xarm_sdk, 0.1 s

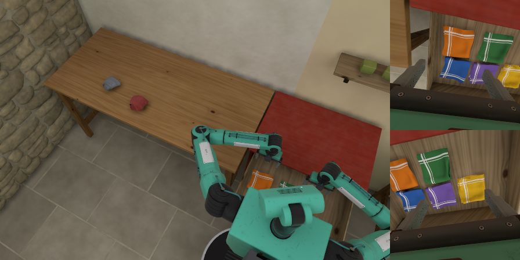R 458 -142 920, -1 0 -100, 1 -100 0, 108. L 489 138 923, 0 0 -100, 0 -100 0, 108. Base. Camera -276 130 2385, 45 27 -85, 47 -88 -4
right.set_servo_cartesian([458.2, -142.5, 919.8, -179.9, 0.3, 0.3])
right.set_gripper_position(834)
left.set_servo_cartesian([488.7, 138.0, 922.9, -179.9, -0.1, 0.1])
left.set_gripper_position(838)
base.move(0.0, 0.0, 0.0)

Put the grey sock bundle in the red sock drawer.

right.set_servo_cartesian([458.6, -142.2, 919.7, -180.1, 0.4, 0.3])
left.set_servo_cartesian([489.0, 138.2, 922.7, -180.0, -0.1, 0.1])
base.move(1.7, 27.9, 0.0)
